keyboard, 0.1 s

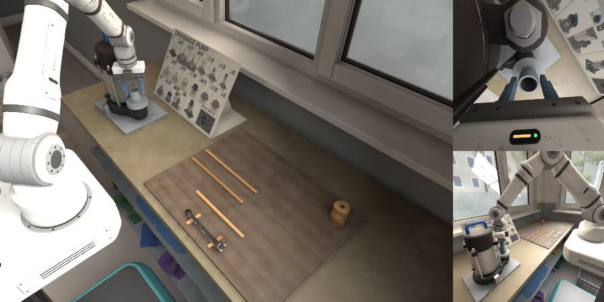R -358 679 1061, 0 100 1, 100 0 8, 48. Base. Camera 809, 0 68 73, 100 1 0

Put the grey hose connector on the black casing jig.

> f1 q11 z6
